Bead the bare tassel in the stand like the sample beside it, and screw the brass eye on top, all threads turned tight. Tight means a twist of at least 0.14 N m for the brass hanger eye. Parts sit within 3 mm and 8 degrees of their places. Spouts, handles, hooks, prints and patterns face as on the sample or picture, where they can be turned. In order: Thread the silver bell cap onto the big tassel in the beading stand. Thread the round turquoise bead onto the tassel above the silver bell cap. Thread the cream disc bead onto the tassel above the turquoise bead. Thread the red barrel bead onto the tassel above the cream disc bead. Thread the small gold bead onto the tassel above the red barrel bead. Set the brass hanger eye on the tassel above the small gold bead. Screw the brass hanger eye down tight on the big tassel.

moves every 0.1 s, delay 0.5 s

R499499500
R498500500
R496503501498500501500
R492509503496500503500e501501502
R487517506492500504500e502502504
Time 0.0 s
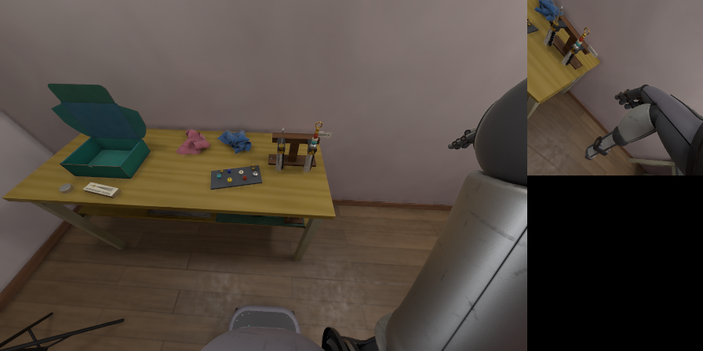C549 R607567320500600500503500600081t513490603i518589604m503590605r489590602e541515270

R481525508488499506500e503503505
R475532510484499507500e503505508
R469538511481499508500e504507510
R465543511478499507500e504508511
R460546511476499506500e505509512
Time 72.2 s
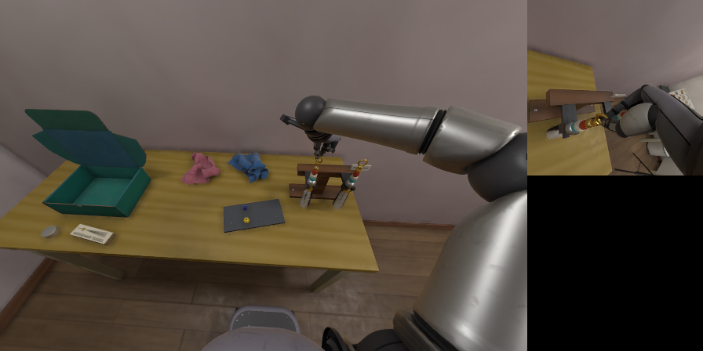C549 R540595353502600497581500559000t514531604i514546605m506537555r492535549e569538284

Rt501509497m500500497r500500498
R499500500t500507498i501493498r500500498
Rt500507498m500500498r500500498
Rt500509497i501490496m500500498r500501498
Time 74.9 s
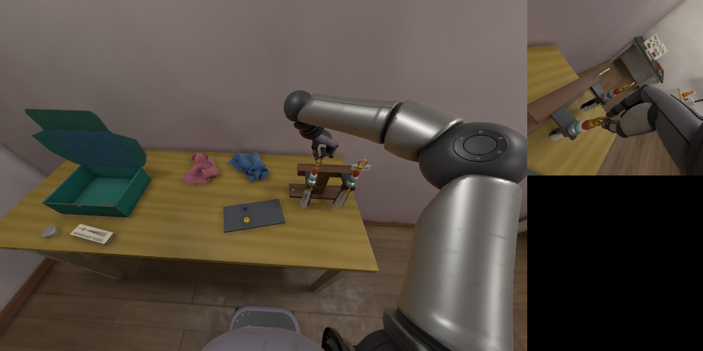C549 R540597353500600500600500506000t512530605i513546606m506537560r492534554e559539291

Rt501495500
Rm500500501r500500501
hold
hold
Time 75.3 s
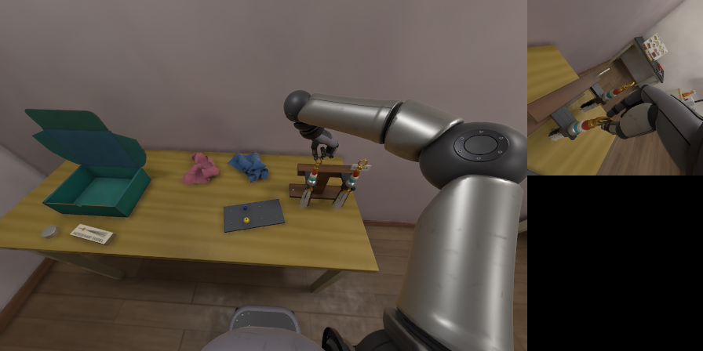C549 R540597353500600500600500506004t511527605i513549606m506537561r492534554e559539291

Rm500500501r500499501
hold
hold
hold
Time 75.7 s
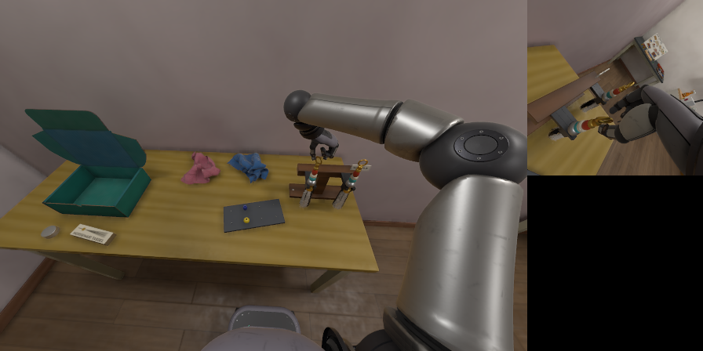C549 R540597353500600500600500506014t512521605i512559606m506537562r492534555e559539291

hold
R499497499
R499494499
R499491499
R499489499e495493498
R498490499e494492497
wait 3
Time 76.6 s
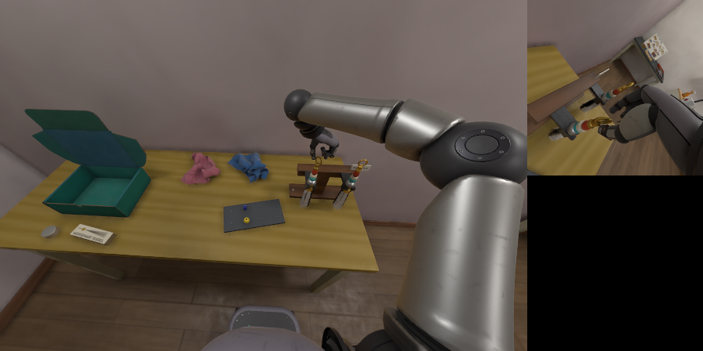C549 R540595353500600500600500506015t512520605i512559606m506537562r492533556e559539290

R500499499
hold
hold
Rt500497500i500503500m499500502
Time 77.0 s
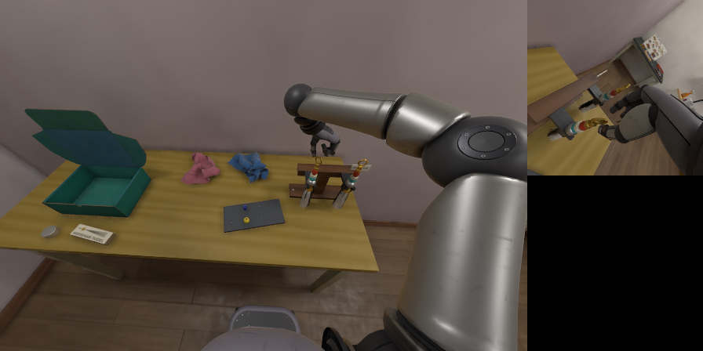C549 R539593353500600500600500506015t512520605i512559606m506537562r492533556e558537290

Rt500489501i500513501m499503516r500499509
Rt500478500i502523500m498520535r499508532
Rt501473498i505526498m497539538r498532545
Rt501479497i505518497m499549526r498555536
Rm500535510r499550516
Rt500495499m501519501r500526502
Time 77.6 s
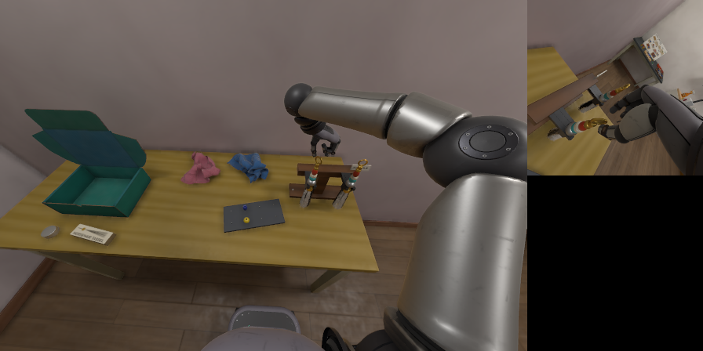C549 R540593353500600500600500506016t512519605i512560606m505537564r492533556e558536289

Rr500511498
hold
Rt500502501i500499501m500500499r500502499
R499500500500487500500t500514501i500487501m500491500r500491500
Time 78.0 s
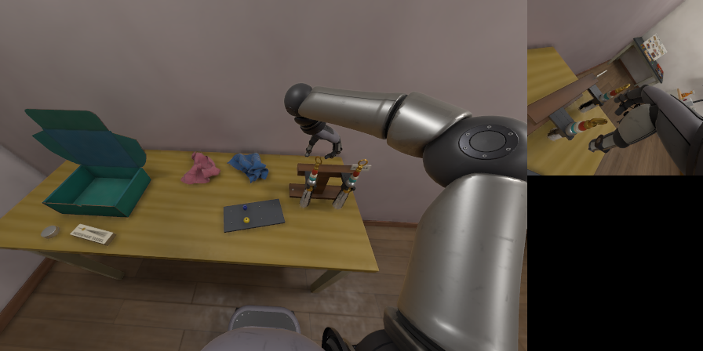C549 R540593353500600500600500506077t513493604i517587605m503578606r490571604e558536289

R499500500500467500500t500516501i500484501m500488500r500488500
R498501500500448500500m500487500r500489500e537495477
R498501498500438500500t500510500i500489500m500488500r500489500
R498501498501434500500t500513500i500488500m500488500r500489500
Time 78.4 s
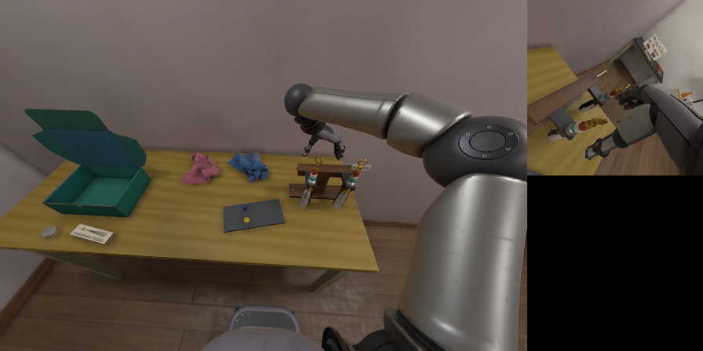C549 R540593353500600500600500506081t513490603i517589604m504589605r490589602e558537289

R497501498501434500500t500514500i500488500m500488500r500489500e550514469
R497501498500434500500t500512500i500488500m500488500r500488500
R497500498500434500500t500510500i500495500m500488500r500488500
R498500498500434500500t500503500i500495500m500495500r500489500e538531478
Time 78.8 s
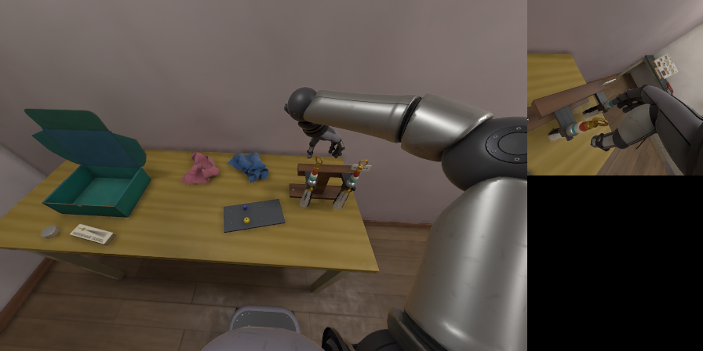C549 R540593353500600500594500535059t513504605i517574605m504578605r490578602e563535286

R499500498501434500500t500503500i500496500m500495500r500494500
R499500499501434500500t500502499m500499499
R500500499501435500500t501507498i500495499m500498499
R500501499501435500500t500501500i500499500m500499500
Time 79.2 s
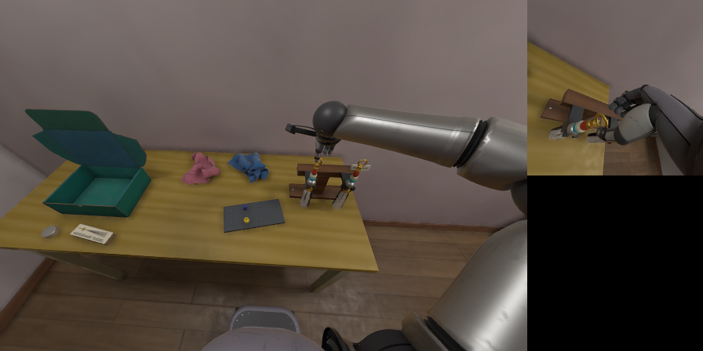C549 R539594353500600499534501594028t513519605i517559605m504561605r490563602e583540274

R500501499501435500500t500504499i500497499m500498500e495525522
R500501499501434500500t500498500i500501500m500501500
R500501499500433501500t500504499i500498499m500499500
R499502500500433501500t500498501i500502501
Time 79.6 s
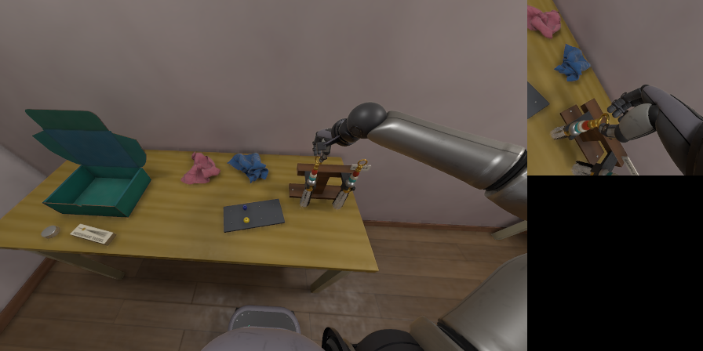C549 R538594353500600499460501592019t513524604i517554605m504556605r490555602e591551271

R499502500500433501500
R498501499501445501500
R499500499501465501500
hold
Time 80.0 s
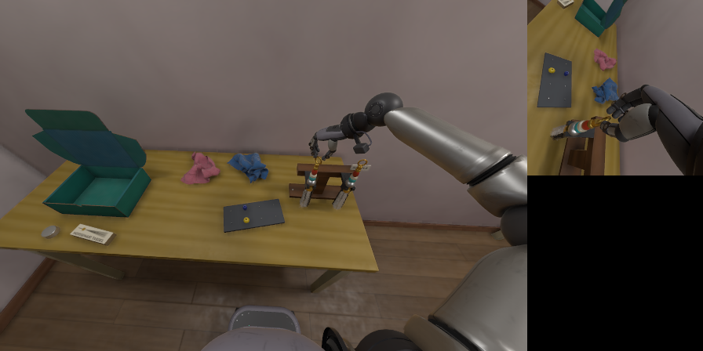C549 R539595352501600500408501540015t513526603i517552605m504555605r490555602e588558279

hold
R500499498
hold
R498499499500504499500t500504500i500494499m500497500r500495500
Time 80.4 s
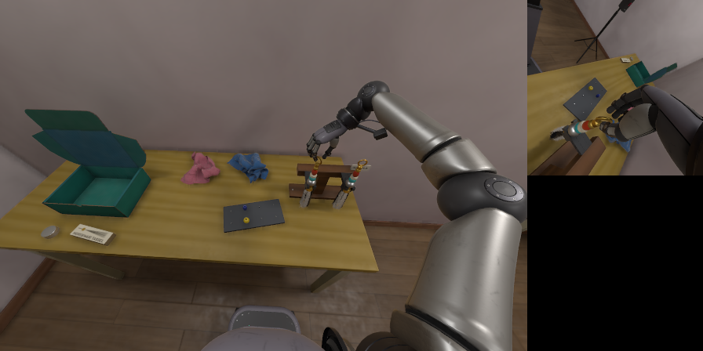C549 R539596352499600500405499470017t513525604i517554606m504554605r490555602e575560291

R499500499500523499500t500505500m500496500r500494500e521501485
R499501499500546499500t500505500i500494500m500496500r500494500
R499501498500563499500t500505500i500496500m500496500r500494500
R498500498500570500500t500504500i500496500m500496500r500494500e541491454
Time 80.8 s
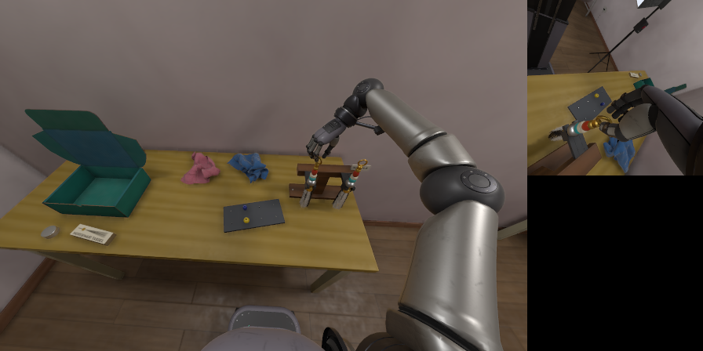C549 R540596352499600500407499462017t513525604i517554606m504554605r490555602e574560292

R497500498500570501500t500499500i500495500m499500500r500494500
R495500500501570501500t500499500i500495500m500501500
R495500501501568501500t501508498i500498499m500498499e505464471
R495500501501566501500t502515495i500496497m500495498e486444479
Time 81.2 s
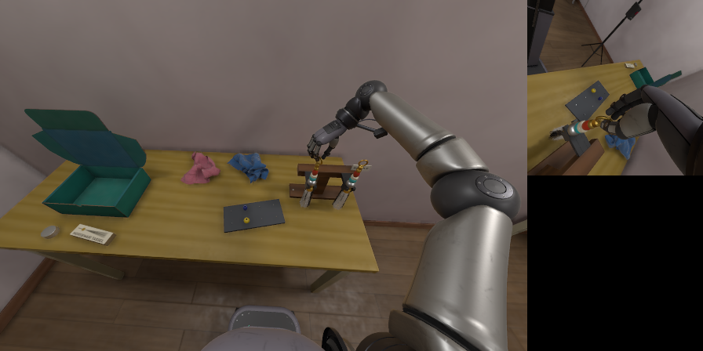C549 R540596352501600500401501483008t513529605i517549605m504551605r490550603e579560288

R496500500500565501500t503520493i500494496m500494498e461424486
R499499500500565501500i499492496m500494498e441421493
R501498501500567500500t502515494i499491496
R502498501501570500500e427451510
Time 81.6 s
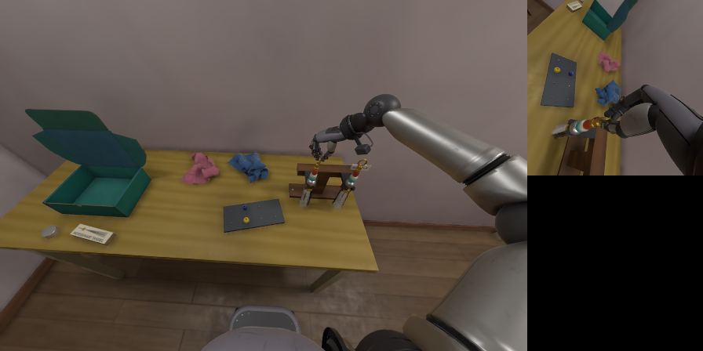C549 R539596353501600499426501567006t512528605i517544606m503551605r490543603e591552272

R502498502501572499500
R501498502501573499500
R500499502500573499500e437499530
R499499501500572499500
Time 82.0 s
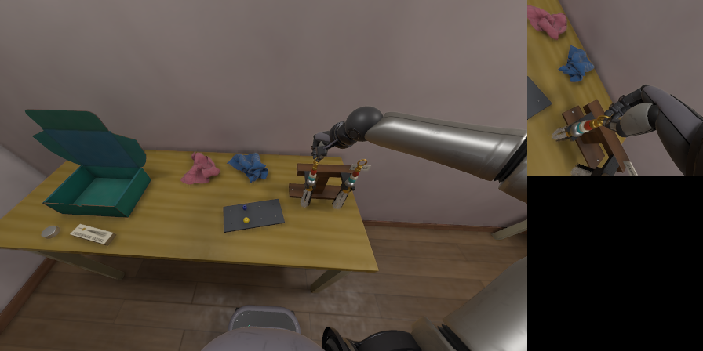C549 R538597353500600499491501600001t512533604i517545605m503549605r490543603e575528269

R498499500500559500500
R498499499500537500500
hold
hold
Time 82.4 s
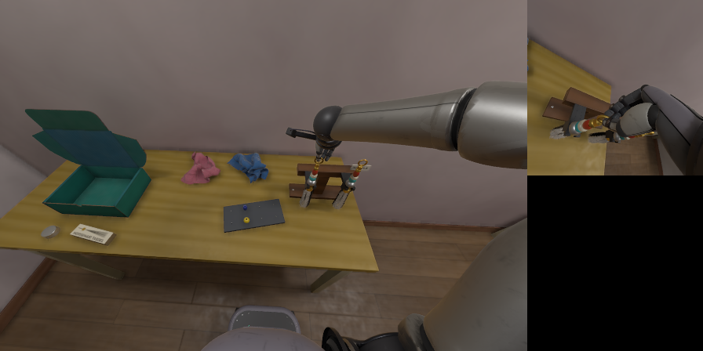C549 R540597353499600499567501574001t512533604i517545605m503549605r490543603e552520276

hold
hold
R498498499500497499500t502511496i500493497m501496498
R499497499500492500500t501504499i500498499m500499499e507497496
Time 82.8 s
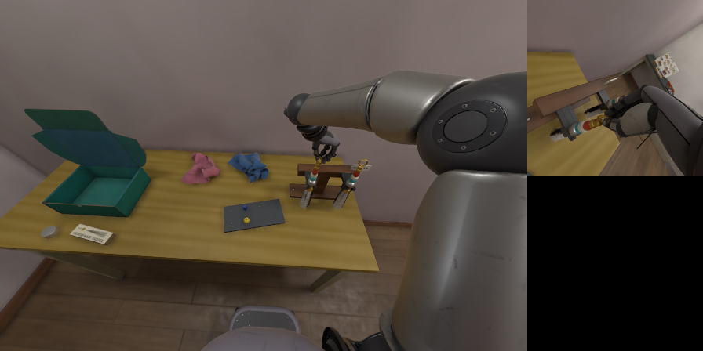C549 R540597354499600500597501522001t512533604i517545605m503549605r490543603e542524282

R499496499501474500500t500499500i500501500m500501500r500501500
R500495499501455500500t499498500i499502500m500502500r500503500e534487477
R499495498501440500500t499497500i500503500m500504500r500504500e546488471
R498496497500434500500t500496500i500504500m500505500r500505500e556496470
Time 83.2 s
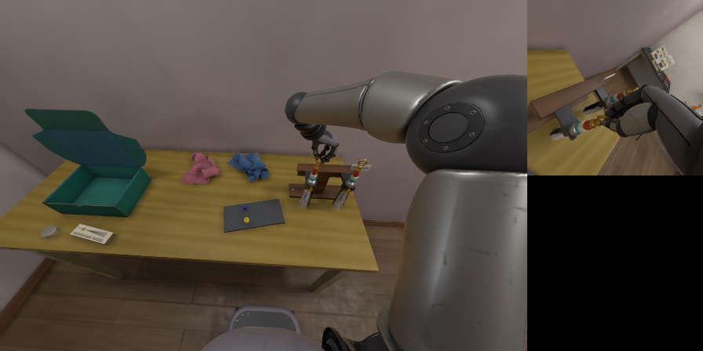C549 R539597354499600500598501519001t512533604i517545605m503549605r490543603e541524283

R498497498500432500500t500495500i500506500m500503500r500510500e561506473
R498497499500432500500
R498497499500433500500t500497500
R498498498500434500500i500502500e567546490
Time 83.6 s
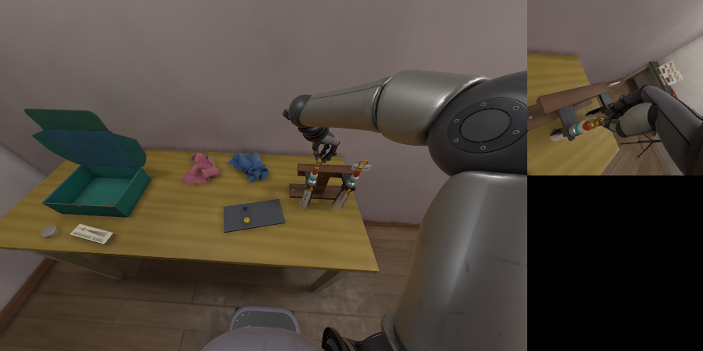C549 R540596354500600500587500550005t512531604i517547605m503551605r490544603e550521277

R498499497500436500500
R500499498501437500500
R501500498501437500500
R500500498501435500500
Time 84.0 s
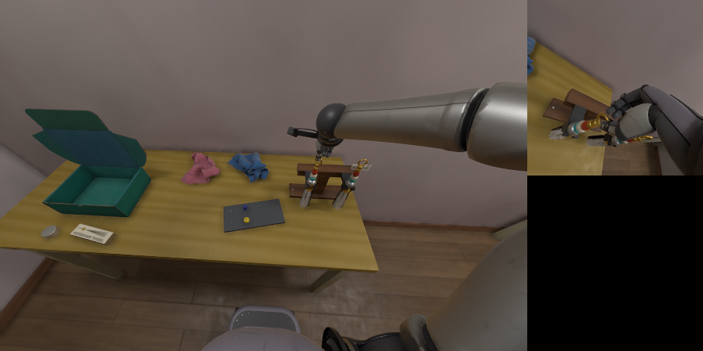C549 R539595353500600499526501597015t512526604i517553605m503554605r490554603e571524269

R500501498500433500500
R500501499500431500500e487530536
R500502499500431501500
R499502499500431501500
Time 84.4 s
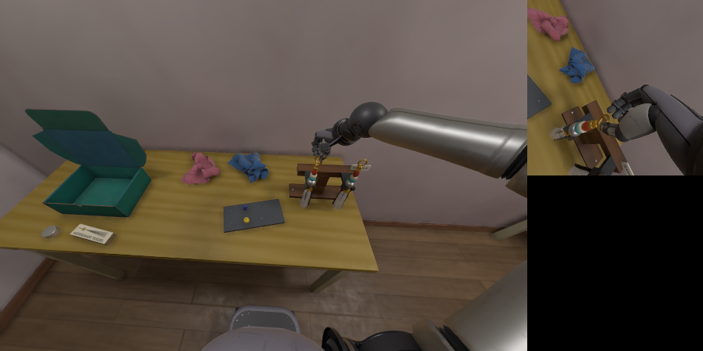C549 R538595353500600499454501589016t512525604i517554605m503554605r490555603e587542270

R499501499501447501500
R498500499501468501500
hold
hold
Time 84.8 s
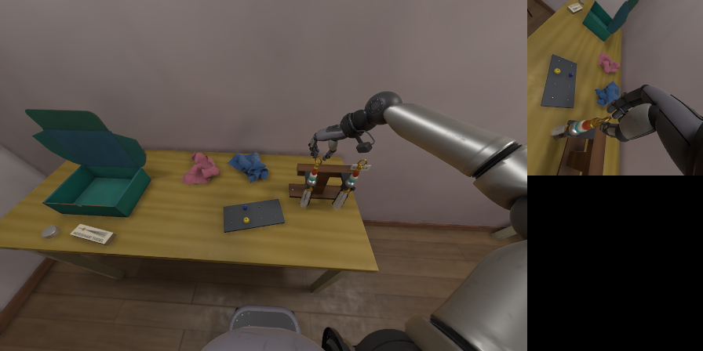C549 R539595352501600499405502532017t512525604i517554605m503554605r490555603e585553280

hold
R499499499
R498499499500507499500t501505500i500496500m500496500r500494500
R499500499500528499500
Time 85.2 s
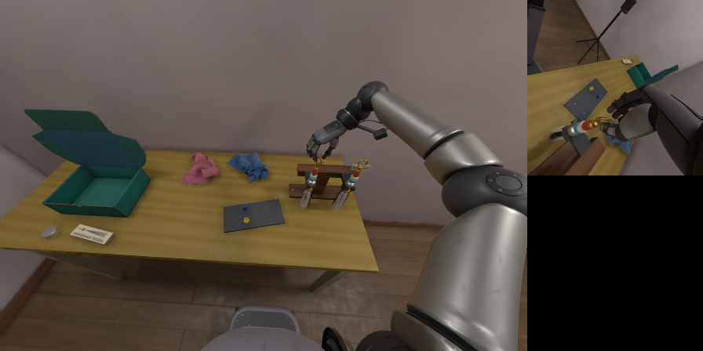C549 R539596352500600500403500478017t512525604i517554605m503554605r490555603e577556288

R500501499500550499500i500496500m500495500r500494499e534493466
R499501499500565500500t500504500i500496500m500495500r500494499
R498500498500570500500t500499500i500496500m501500500r500494500
R496501499501569501500i500496500m500501500
